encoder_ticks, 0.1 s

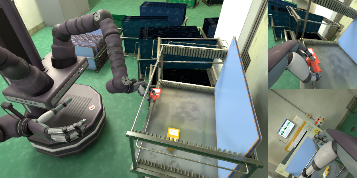R joints 49 11 -5 121 108 74 -63, 511 -383 800, 65 75 10, 75 -66 3, 114, tips 15 -24 137, 21 109 141, 4 109 141, -13 110 136, -28 111 118. L joints -11 68 19 84 71 -78 18, 693 31 513, 79 -5 -62, -1 -100 6, 25, tips 14 -10 140, 15 -63 141, 7 -37 66, -9 -36 58, -23 -35 53. Torso joints 204. Camera 835 -683 1234, -25 70 -67, 96 29 -6
2608,2175,1995,3427,3273,2895,1337,114,15,-24,137,21,109,141,4,109,141,-13,110,136,-28,111,118,1920,2820,2266,3009,2859,1157,2256,25,14,-10,140,15,-63,141,7,-37,66,-9,-36,58,-23,-35,53,204

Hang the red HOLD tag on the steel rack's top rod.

2608,2174,1995,3428,3274,2894,1336,114,15,-24,137,21,109,141,4,109,141,-13,110,136,-28,111,118,1909,2775,2291,3127,2885,1085,2482,10,15,-20,139,16,-54,138,7,-37,66,-9,-36,59,-23,-35,53,204
